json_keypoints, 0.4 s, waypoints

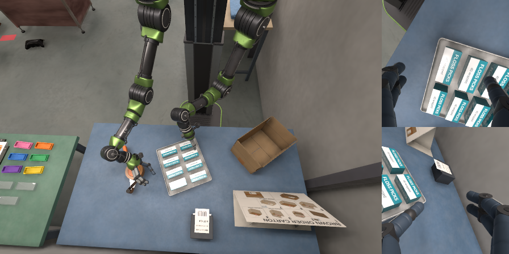R 751 -207 967, 55 76 -36, 70 -17 70, 68, tips 0 -44 146, 12 42 147, -12 42 147. L 487 -31 911, -9 -2 -100, 78 62 -8, 126, tips 0 72 145, 12 -71 147, -12 -71 147. Base. Camera 863 56 1910, -41 -8 -91, -12 99 -3
{"right": {"points": [685.0, -297.5, 1010.2, 719.8, -199.3, 936.1, 781.3, -214.3, 997.5], "thumb": [0.0, -43.6, 145.5], "index": [11.5, 41.6, 147.1], "middle": [-11.5, 41.8, 146.9]}, "left": {"points": [496.9, -28.8, 1030.9, 543.5, 14.3, 905.6, 429.8, -76.8, 917.2], "thumb": [0.0, 72.4, 145.4], "index": [11.5, -71.3, 146.5], "middle": [-11.5, -71.1, 146.6]}, "base": [0.0, 0.0, 0.000]}

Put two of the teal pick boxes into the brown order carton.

{"right": {"points": [684.9, -297.3, 1010.4, 719.4, -199.1, 936.0, 781.4, -214.2, 997.8], "index": [11.5, 42.0, 147.1], "middle": [-11.5, 41.4, 147.0]}, "left": {"points": [523.7, -27.9, 1001.7, 589.2, 5.3, 882.0, 459.1, -61.2, 881.5], "thumb": [0.0, 72.7, 145.6], "index": [11.5, -71.6, 146.4], "middle": [-11.5, -70.3, 146.8]}}
